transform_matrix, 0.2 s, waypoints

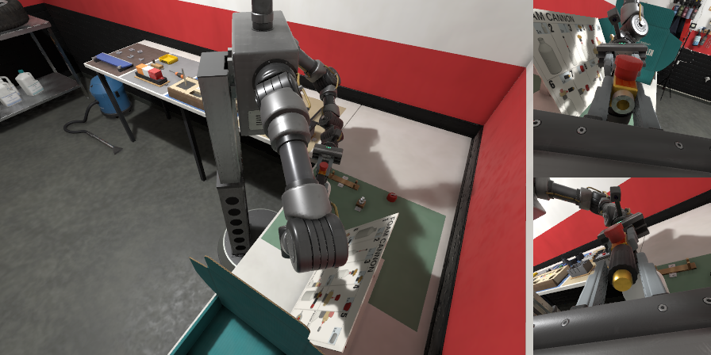R 216 -280 221, 40 92 2, 90 -38 -22, 38. L 245 -215 221, -40 -92 0, -92 40 0, 26. Base. Camera -10 -865 907, 5 68 -73, 100 -9 -1
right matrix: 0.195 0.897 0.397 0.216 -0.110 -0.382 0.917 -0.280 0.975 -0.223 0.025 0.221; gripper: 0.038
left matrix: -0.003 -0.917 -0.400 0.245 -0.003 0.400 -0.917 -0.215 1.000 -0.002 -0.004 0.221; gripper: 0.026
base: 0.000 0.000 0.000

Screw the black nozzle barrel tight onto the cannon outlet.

right matrix: -0.640 0.660 0.393 0.216 0.257 -0.298 0.919 -0.281 0.724 0.690 0.021 0.222
left matrix: 0.001 -0.918 -0.396 0.245 -0.003 0.396 -0.918 -0.214 1.000 0.002 -0.002 0.222; gripper: 0.000
base: 0.000 0.000 0.001
